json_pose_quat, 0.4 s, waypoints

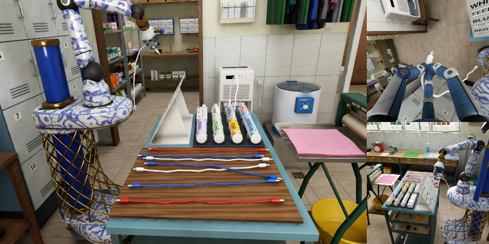R 334 260 1218, 14 65 -75, -60 -54 -59, 0, tips 0 -8 148, 5 3 146, -8 6 148. Base. Camera 667 -1240 1345, -11 92 -37, 99 10 -4
{"arm": {"position": [0.334, 0.260, 1.218], "rotation": [0.353, -0.877, 0.323, 0.052], "gripper": 0.000, "thumb": [0.000, -0.008, 0.148], "index": [0.005, 0.003, 0.146], "middle": [-0.008, 0.006, 0.148]}, "base": [0.000, 0.000, 0.000]}

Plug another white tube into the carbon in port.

{"arm": {"position": [0.335, 0.258, 1.217], "rotation": [0.352, -0.877, 0.322, 0.051], "thumb": [0.000, 0.000, 0.144], "index": [-0.002, -0.001, 0.143], "middle": [0.002, -0.001, 0.142]}, "base": [0.000, 0.018, 0.001]}
